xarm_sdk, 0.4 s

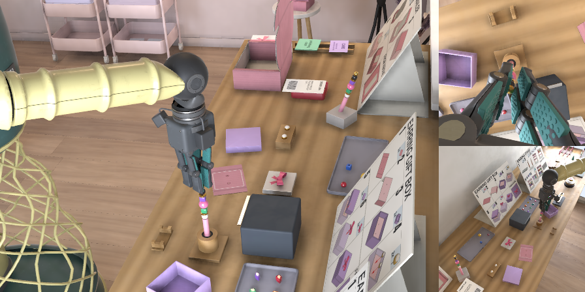R 750 -316 184, 0 0 -100, 59 81 0, 11. Camera 1055 -1343 945, -20 82 -54, 98 19 -8
arm.set_servo_cartesian([750.0, -316.5, 183.9, -179.7, 0.1, 144.0])
arm.set_gripper_position(85)

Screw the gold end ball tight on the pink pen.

arm.set_servo_cartesian([751.6, -314.7, 183.4, -179.8, 0.3, 126.9])
arm.set_gripper_position(65)
